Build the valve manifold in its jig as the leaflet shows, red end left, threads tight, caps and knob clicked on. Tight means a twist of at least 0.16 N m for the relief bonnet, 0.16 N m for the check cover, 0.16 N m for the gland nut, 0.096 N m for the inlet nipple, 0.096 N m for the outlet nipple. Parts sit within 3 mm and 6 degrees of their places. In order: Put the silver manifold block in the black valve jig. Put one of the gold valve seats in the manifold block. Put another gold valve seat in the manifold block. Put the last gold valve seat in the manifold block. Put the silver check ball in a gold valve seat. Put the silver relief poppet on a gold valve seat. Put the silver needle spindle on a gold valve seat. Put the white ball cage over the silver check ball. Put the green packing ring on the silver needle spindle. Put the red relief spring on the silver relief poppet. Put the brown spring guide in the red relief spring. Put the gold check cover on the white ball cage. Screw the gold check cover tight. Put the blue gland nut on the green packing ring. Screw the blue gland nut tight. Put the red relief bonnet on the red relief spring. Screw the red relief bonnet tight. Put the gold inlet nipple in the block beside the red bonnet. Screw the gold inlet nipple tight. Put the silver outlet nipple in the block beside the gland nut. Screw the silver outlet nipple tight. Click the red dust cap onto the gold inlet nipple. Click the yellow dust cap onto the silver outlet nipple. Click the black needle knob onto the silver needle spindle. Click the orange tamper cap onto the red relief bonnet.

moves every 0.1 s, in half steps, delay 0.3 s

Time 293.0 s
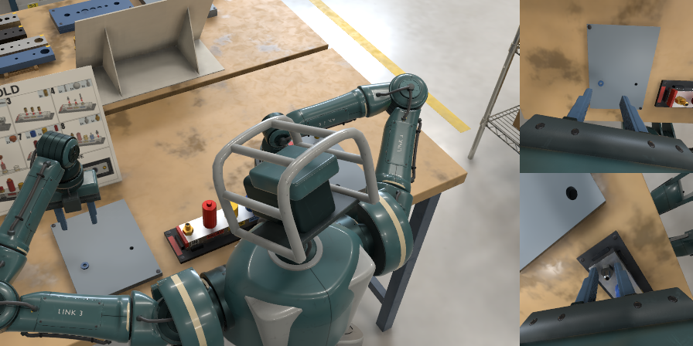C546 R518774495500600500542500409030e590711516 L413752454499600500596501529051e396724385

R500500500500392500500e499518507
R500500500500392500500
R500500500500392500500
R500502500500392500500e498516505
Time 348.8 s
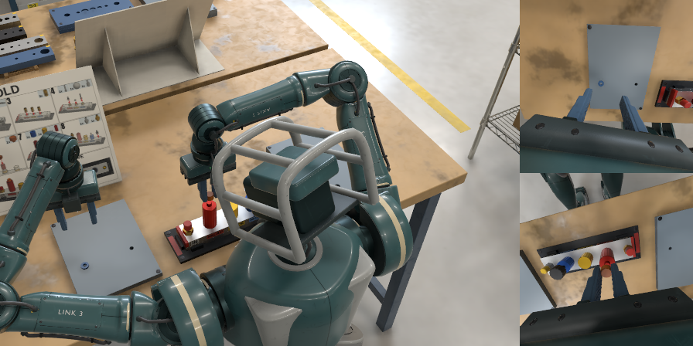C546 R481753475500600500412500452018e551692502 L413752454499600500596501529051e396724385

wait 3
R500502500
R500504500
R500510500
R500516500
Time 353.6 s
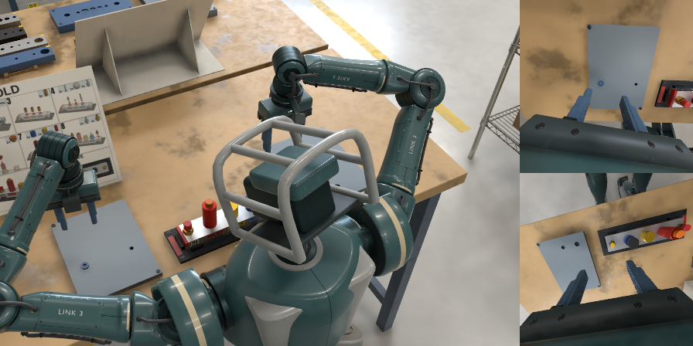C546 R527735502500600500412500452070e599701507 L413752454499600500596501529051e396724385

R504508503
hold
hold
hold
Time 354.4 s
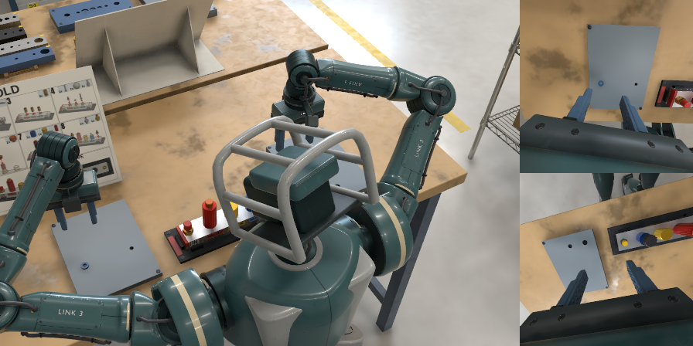C546 R530739504500600500412500452070e602704507 L413752454499600500596501529051e396724385

hold
hold
hold
hold
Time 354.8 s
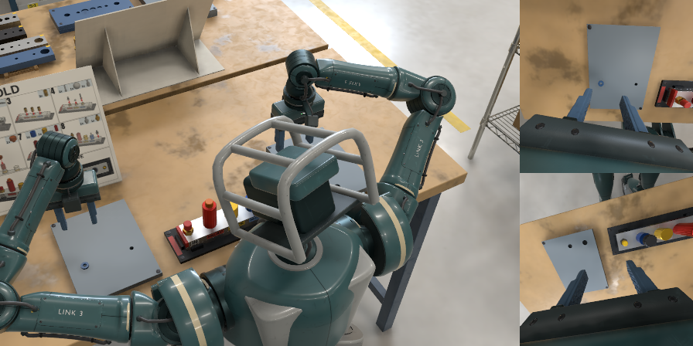C546 R530739504500600500412500452070e602704507 L413752454499600500596501529051e396724385

done
